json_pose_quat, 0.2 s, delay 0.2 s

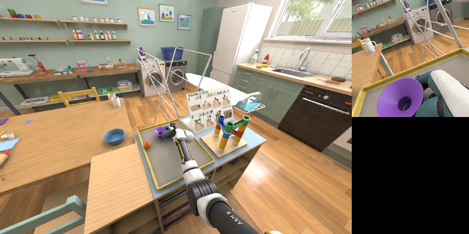R 723 -81 831, 26 78 -57, 95 -31 0, 40, tips 15 19 124, 24 74 125, 6 73 125, -10 40 66, -21 39 59. Base. Head -14 31. Camera 115 -25 1417, 79 -21 -58, -25 -97 2
{"arm": {"position": [0.723, -0.081, 0.831], "rotation": [0.271, -0.718, -0.520, -0.374], "gripper": 0.040, "thumb": [0.015, 0.019, 0.124], "index": [0.024, 0.074, 0.125], "middle": [0.006, 0.073, 0.125], "ring": [-0.010, 0.040, 0.066], "little": [-0.021, 0.039, 0.059]}, "base": [0.000, 0.000, 0.000], "head": [-0.249, 0.549]}

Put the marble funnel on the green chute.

{"arm": {"gripper": 0.031, "thumb": [0.015, 0.020, 0.124], "index": [0.024, 0.067, 0.125], "middle": [0.006, 0.069, 0.125]}}
